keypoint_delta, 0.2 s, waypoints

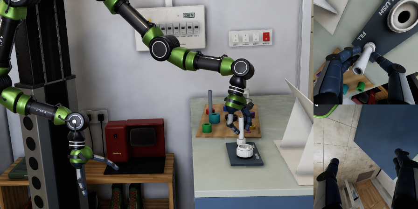R -251 666 1458, 55 83 -4, 78 -50 38, 126, tips 0 -75 146, 12 74 147, -12 74 147. L 304 532 1572, 22 97 14, -82 26 -51, 23, tips 0 20 145, 12 -19 146, -12 -20 147. Base. Camera 1500, -1 26 97, 100 5 0

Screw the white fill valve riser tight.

R500500500t500500500i500500500m500500500 L515500488491498509449502534i500500500m500500500 B500500500
